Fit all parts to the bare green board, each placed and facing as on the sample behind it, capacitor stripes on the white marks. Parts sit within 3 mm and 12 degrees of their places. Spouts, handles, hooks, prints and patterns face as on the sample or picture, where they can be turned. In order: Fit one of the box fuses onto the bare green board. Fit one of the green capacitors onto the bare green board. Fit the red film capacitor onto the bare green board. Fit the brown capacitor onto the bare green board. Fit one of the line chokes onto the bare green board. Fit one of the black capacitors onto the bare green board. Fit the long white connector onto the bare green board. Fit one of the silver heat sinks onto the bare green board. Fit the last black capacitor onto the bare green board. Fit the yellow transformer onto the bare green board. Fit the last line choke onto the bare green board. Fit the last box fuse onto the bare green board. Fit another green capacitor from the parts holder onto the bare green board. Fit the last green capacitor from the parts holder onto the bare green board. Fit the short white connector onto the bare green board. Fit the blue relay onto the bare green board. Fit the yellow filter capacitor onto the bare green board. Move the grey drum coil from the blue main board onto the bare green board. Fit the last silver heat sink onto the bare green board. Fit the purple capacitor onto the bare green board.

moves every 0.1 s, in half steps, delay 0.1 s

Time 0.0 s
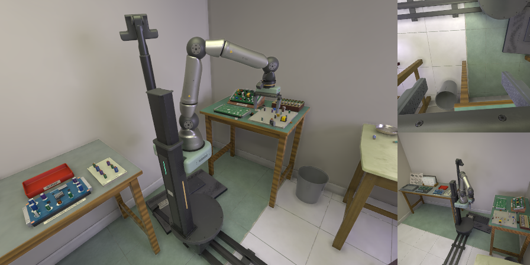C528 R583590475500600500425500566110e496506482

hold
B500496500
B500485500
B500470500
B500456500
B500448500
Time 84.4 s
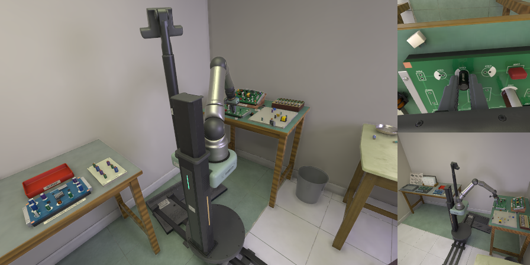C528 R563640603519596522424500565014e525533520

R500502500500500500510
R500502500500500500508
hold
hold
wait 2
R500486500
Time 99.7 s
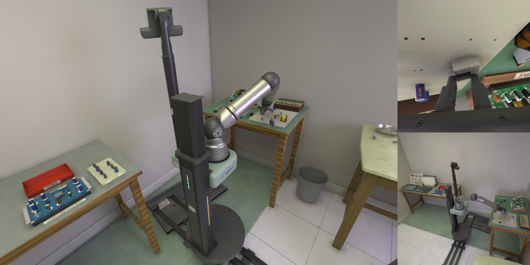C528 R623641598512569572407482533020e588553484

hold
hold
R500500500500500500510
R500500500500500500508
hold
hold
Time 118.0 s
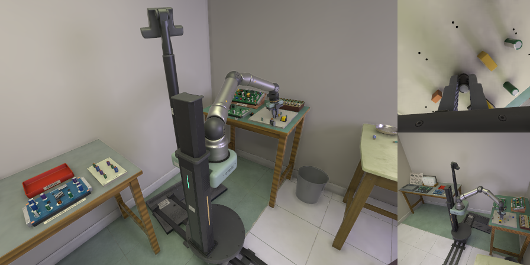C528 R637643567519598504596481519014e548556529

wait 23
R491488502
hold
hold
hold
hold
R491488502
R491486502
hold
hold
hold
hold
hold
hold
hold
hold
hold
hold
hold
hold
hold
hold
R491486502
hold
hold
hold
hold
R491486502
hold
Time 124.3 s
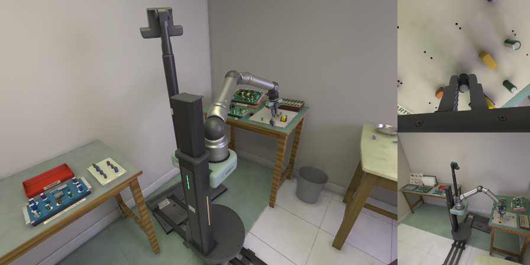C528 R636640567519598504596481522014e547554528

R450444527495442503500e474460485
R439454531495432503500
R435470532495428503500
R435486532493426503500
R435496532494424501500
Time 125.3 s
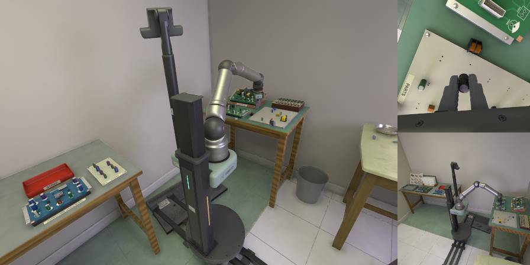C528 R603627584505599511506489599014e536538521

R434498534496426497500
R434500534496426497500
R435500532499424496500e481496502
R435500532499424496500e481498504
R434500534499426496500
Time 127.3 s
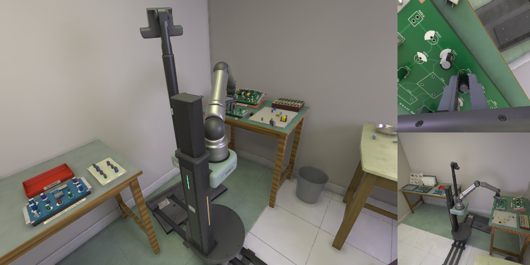C528 R555639608497599510404500471014e530541526

R500512500
R500510500
hold
R500504500500498500500
hold
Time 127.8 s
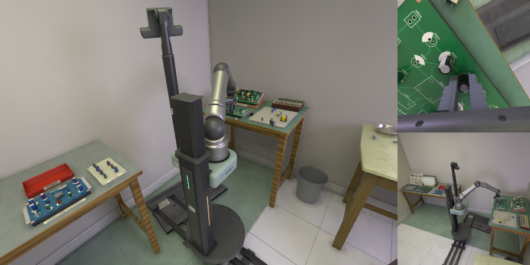C528 R555641608497599510404500471014e530542526

hold
R500500500
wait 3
R500500500500500500510
R500500500500500500508
hold
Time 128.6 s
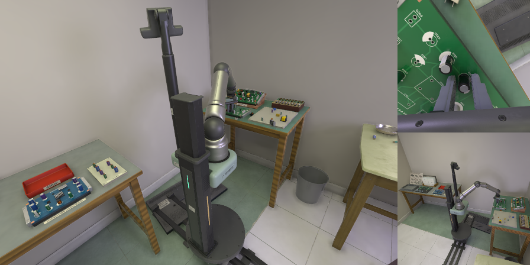C528 R555641608497599510405500470024e530542526

hold
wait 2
R500488500
R500474500
R502462498500502500500
R507458495500504500500
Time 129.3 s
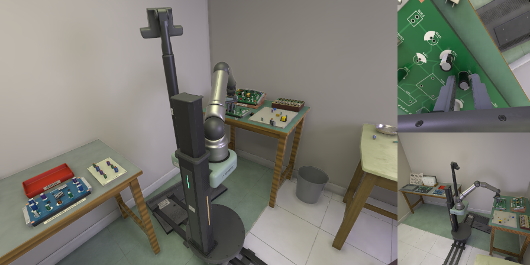C528 R555639608497599510405500470022e530541525

R530472481500510500500
R558488466498518500500
R583498451496526499500
R599502440496530499527
R606502437496534499500
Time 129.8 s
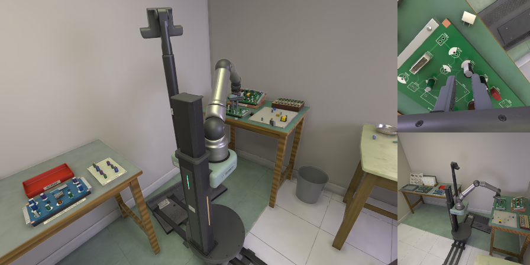C528 R567632601499600509401500484022e533537521

R606502437496534499500
R606504437496534501500
R606504435496534501500
R606506435496534499500e538512491
R606504437498534500500e540516494
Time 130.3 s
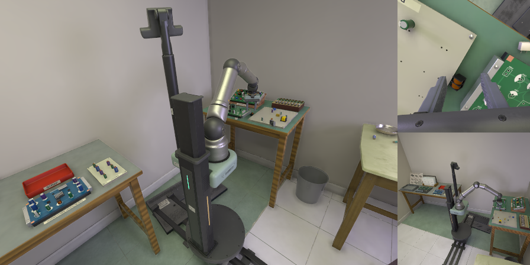C528 R597633583501600506401500517049e545537516

R606506437498534502500
R606506435496532501500
R606506437496534501500
R606504437498534502500
R599504440498532502500
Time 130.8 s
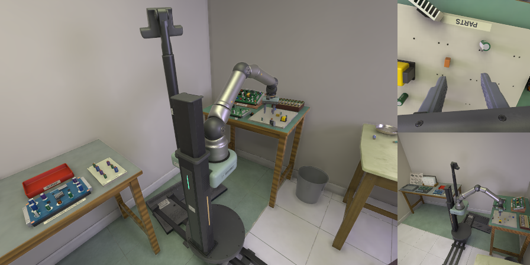C528 R627635565501600502412500548049e559544513

R590504446498528502500
R562504463498520500500
R532502480498510500500
R511500494
hold
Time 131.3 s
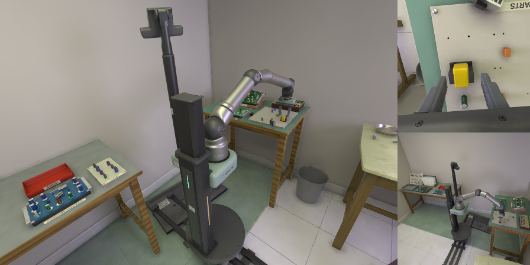C528 R647635553500600500425500566049e571553510

hold
hold
R500518500
R500534498500502498500
R500532498
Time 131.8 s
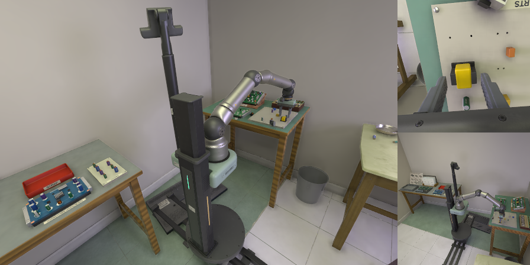C528 R647638553500600500425500566049e572554510

R500518500
R500510500
hold
hold
R500500500502500500460
R500500500500500500460
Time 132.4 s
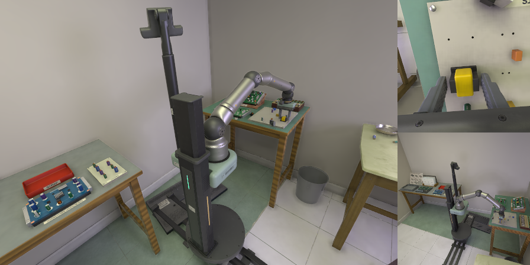C528 R647642553501600500426501567049e572555511

R500500500500500500461
hold
hold
hold
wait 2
R500482500
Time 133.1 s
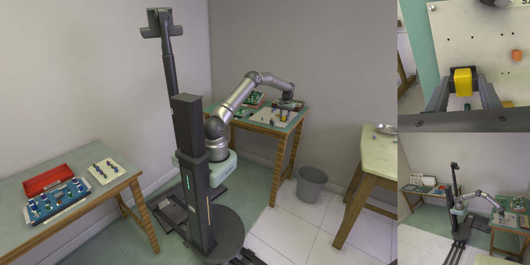C528 R647642553501600501426500567039e572555510

R498462502
R483444513
R464438530
R435446550
R413462569e439470529
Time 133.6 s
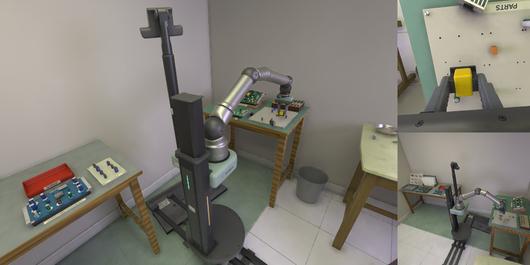C528 R642630557501600501426500567039e568550510

R401482578
R397494580
R399498580
R398500582
R399502580
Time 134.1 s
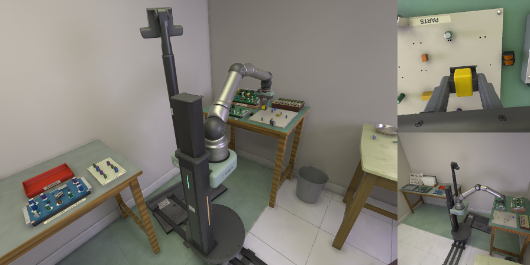C528 R614626579501600500426500567039e551544518

R399500580
R399500580
R399500580
R399504580
R399510578
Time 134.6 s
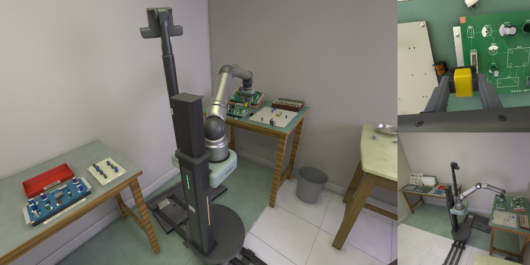C528 R585626602501600500426500567039e538546527

R413526569
R430538556
R459538533
R485528513e489518512
R498514502
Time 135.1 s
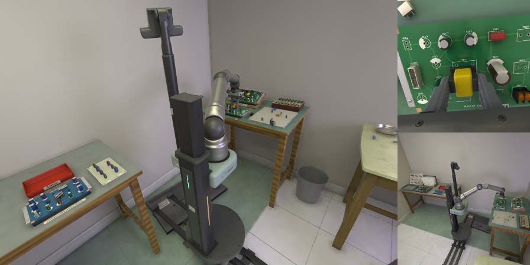C528 R567635616501600500426500567039e530556535

R500506500
hold
hold
R500504500
R500510500498500502500
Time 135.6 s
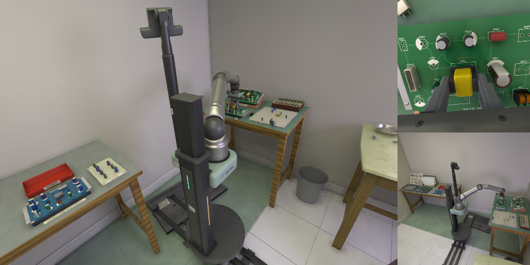C528 R567636617501600501426500567039e529557536

R500514500
R502512500
R500508500
R500510500
hold
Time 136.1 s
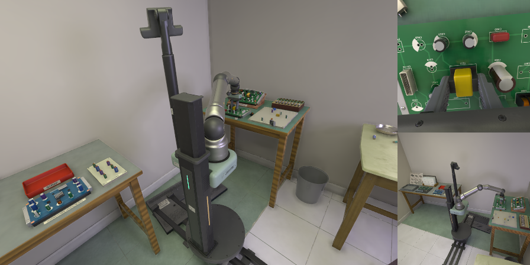C528 R567639617500600500426500567039e530559537

hold
R500502500500500500510
R500502500500500500507
hold
hold
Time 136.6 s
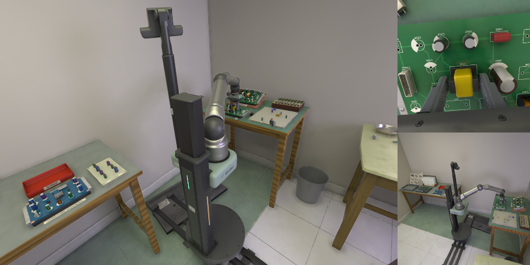C528 R567640617500600500426500567046e530560537

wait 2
R500486500
R500470500
R503460496500504500500
R509462494500510502500
R524476482497528504500
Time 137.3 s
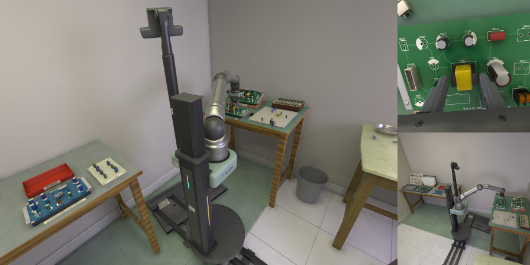C528 R567634616500600500426500568046e530558536

R538494471495548505500
R548504463494562509500
R556508456494570511488
R560512455496574511500
R560514455498576512500
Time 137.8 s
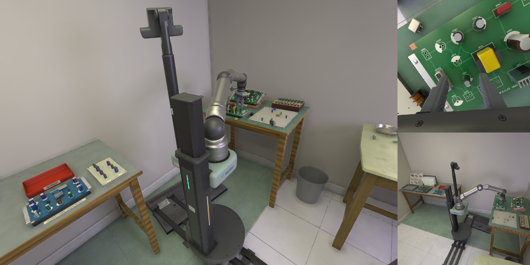C528 R578632608492600497466500594034e536556534

R558516454499574514500
R558518454502572513500
R555516458504570511500e522486484
R548514463504564511500
R534510474503544507500
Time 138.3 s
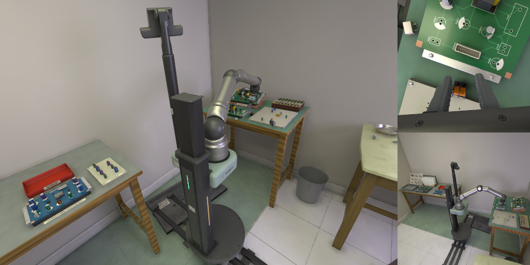C528 R594637596481598508536500593034e545553529

R519506485502522502500
R507504495500508500500
hold
R500500500500500500500
hold
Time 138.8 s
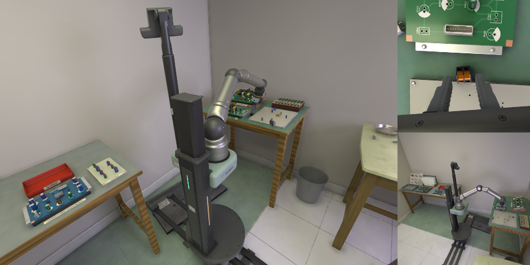C528 R599638592480597513556500583034e547552527

R500504500
R498520500500498500500
R498532502
R500530502
R500518500
R500508500
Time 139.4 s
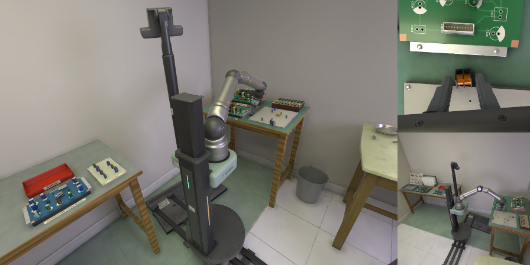C528 R599644592480597513555500583034e548554528

hold
R500500500
R500500500500500500466
R500500500
hold
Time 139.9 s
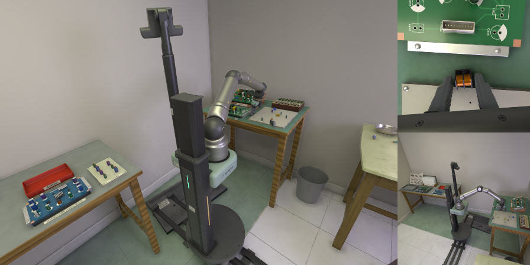C528 R599645592480597513555500583023e548554528

hold
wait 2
R498486502500498500500
R490470508498492498500
R471450523495478493500
R454436538493462486500
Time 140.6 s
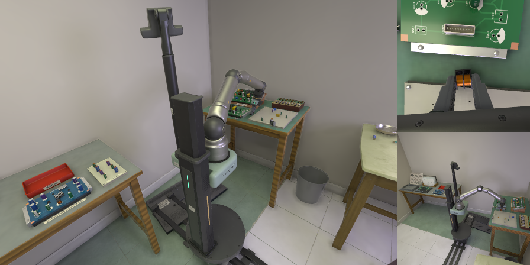C528 R598641593480597512553500585023e547553528

R437426553494448480500
R426430563494440478500
R422444566494438476500
R420462566499436475500
R420480564503436476500
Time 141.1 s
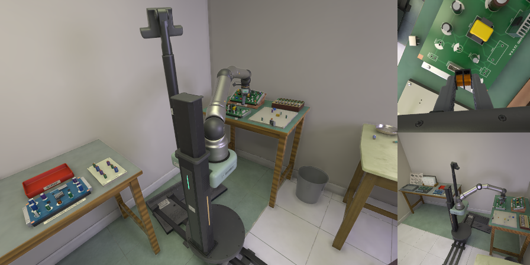C528 R580624607496600500506500600023e534552532

R422494564505438476500
R424506567509438477500
R422514566512436478500
R427528559512442482500e446502504
R439540551511450486500
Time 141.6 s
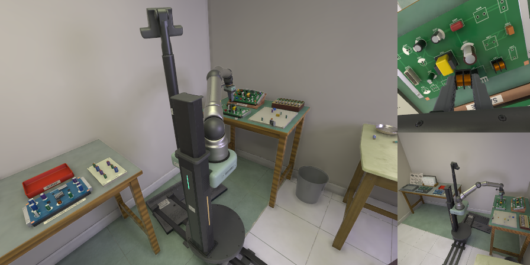C528 R558622626516598511446500584023e518553535

R461550535510466490500
R480548517507484495500
R491538506502494498500
R498528502
R500514500
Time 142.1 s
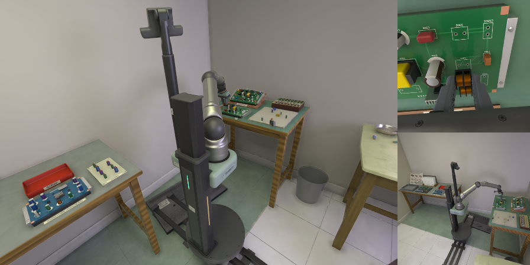C528 R548634634520595522425500566023e511555537

hold
hold
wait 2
R502504500
R502510500
R500514500
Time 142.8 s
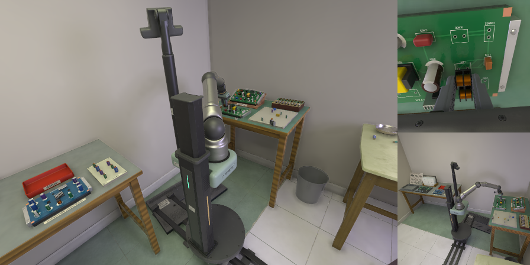C528 R549636634520595522425500567023e511556538

R500514500
R500512500
R500508500
R500504500
R500502500
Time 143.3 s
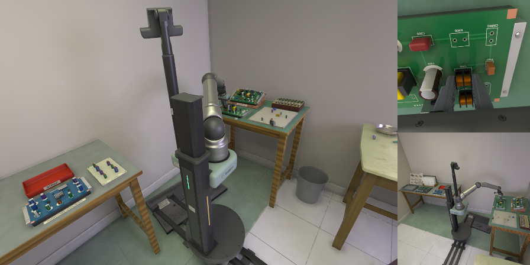C528 R549640634520595522425500567023e512558538

hold
hold
R500502500500500502510
R500502500500500502507
hold
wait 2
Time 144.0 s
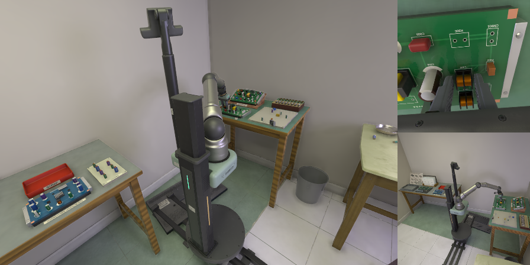C528 R549640634519596522425500567030e512558538

hold
R500484500
R500466500
R500450498
R505444495
R525456478498500502500
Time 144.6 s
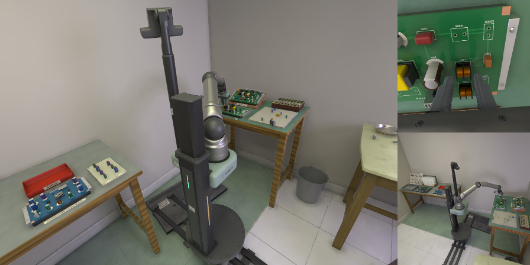C528 R549634634519596522425500567030e512555537

R547474456495500503500
R570490436495500505500
R582498422493500507489
R592506416493500507500
R592510414493500507500e544472472
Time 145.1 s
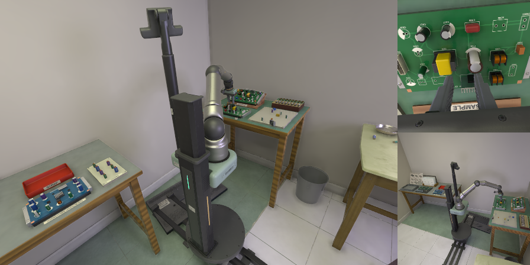C528 R563627620516597518425500566019e520545530

R592514414491498506500
R592518414491498506500
R593522412493500507500
R590522414493500507500
R592522414491500506500
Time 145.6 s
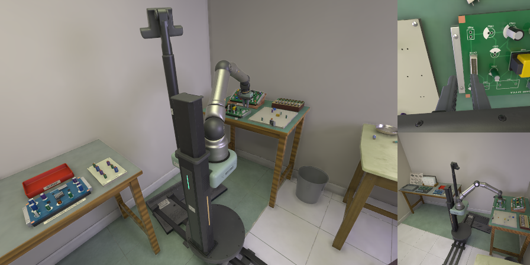C528 R589631596509599511425500566019e534539522

R592522414491500506500
R592522416493500507500
R592520416493500505500
R588518417493500505500
R577516428493500505500
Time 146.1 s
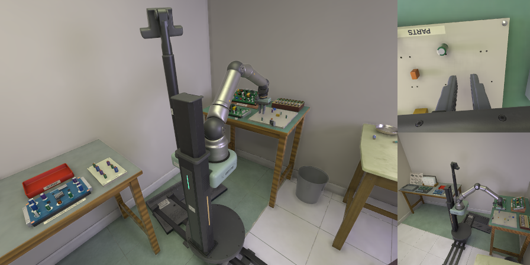C528 R615637572503600504425500566019e551541516

R555510450495500503500
R530506473498498502500e516512499
R510502490
hold
hold
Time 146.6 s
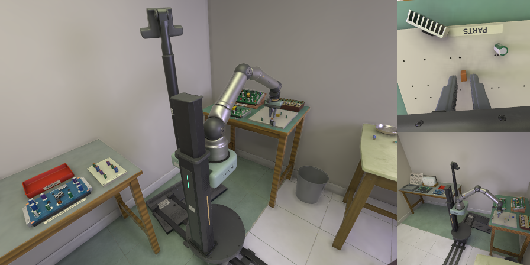C528 R628640560500600500424500565019e559544513

R500514500498504500500
R500526500498506500500
R500524500500504500500
R500516498
hold
